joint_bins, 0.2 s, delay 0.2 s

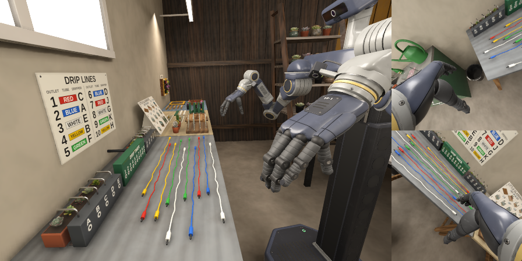R joints 93 56 -51 124 68 -102 7, 353 -378 223, 0 0 -100, 100 0 0, 96, tips 15 -12 123, 21 106 124, 4 106 125, -13 107 122, -28 104 102. L joints 60 73 -44 90 59 -97 10, 525 382 285, 0 0 -100, -100 0 0, 96, tips 15 12 123, 21 -106 124, 4 -106 125, -13 -107 122, -28 -104 102. Torso joints 561. Base. Camera 745 632 458, -16 -94 -30, -98 17 -4

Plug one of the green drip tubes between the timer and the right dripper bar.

129 128 129 129 129 128 128 255 128 128 128 128 128 128 128 128 128 128 128 128 128 128 128 129 128 128 129 128 128 128 255 128 128 128 128 128 128 128 128 128 128 128 128 128 128 128 128 169 109 120
